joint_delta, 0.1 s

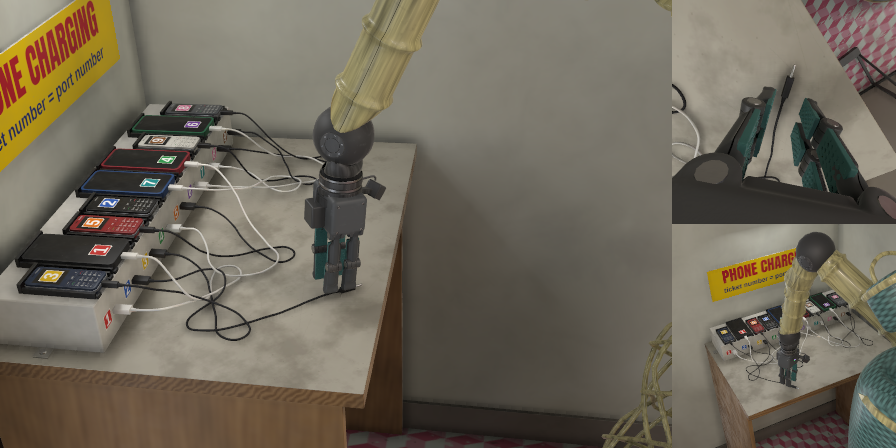R joints 135 -15 -4 114 42 -20 134, 692 -158 44, 10 2 -99, -25 97 -1, 30. Torso joints 636. Base. Camera 825 929 802, -11 -85 -52, -99 15 -4

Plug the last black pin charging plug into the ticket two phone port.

R492505503499499509493491 B500500500
